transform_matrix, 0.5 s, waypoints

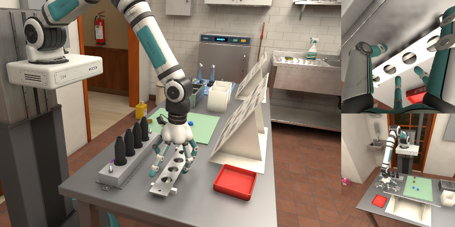R 625 -86 887, 0 0 -100, 100 0 0, 87, tips 0 -51 147, 113 -37 129, 30 42 147, -30 41 146, -113 -37 129. Base. Camera 837 -796 1348, -29 89 -36, 94 33 4
matrix: -0.004 1.000 0.002 0.625 1.000 0.004 -0.002 -0.086 -0.002 0.002 -1.000 0.887; gripper: 0.087; thumb: 0.000 -0.051 0.147; index: 0.113 -0.037 0.129; middle: 0.030 0.042 0.147; ring: -0.030 0.041 0.146; little: -0.113 -0.037 0.129
base: 0.000 0.000 0.000

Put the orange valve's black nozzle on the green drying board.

matrix: -0.004 1.000 0.002 0.592 1.000 0.004 -0.003 -0.068 -0.003 0.002 -1.000 0.978; gripper: 0.072; thumb: 0.000 -0.043 0.147; index: 0.112 -0.037 0.129; middle: 0.025 0.035 0.147; ring: -0.025 0.035 0.146; little: -0.112 -0.036 0.129
